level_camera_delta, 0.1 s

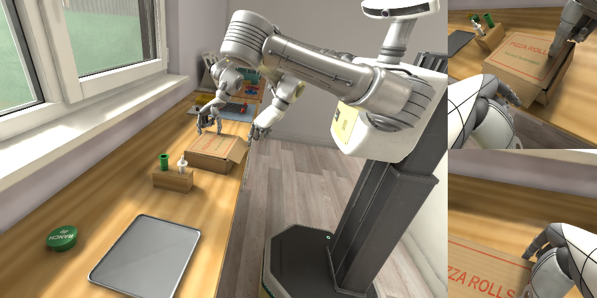R -30 400 860, 13 87 -47, -90 30 32, 41, tips 12 12 134, 16 92 136, 7 47 78, -11 43 70. L 172 392 827, 5 94 35, 76 -26 60, 55, tips 11 -4 134, 17 -104 135, 6 -47 81, -11 -43 71. Base. Camera 468, 4 48 88, 100 -7 0

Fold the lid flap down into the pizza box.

R501501500500500500499t500501500i500498500m500500499r500500500 L502501500500500499499t500500500i499502500m500500499r500500500 B500500500
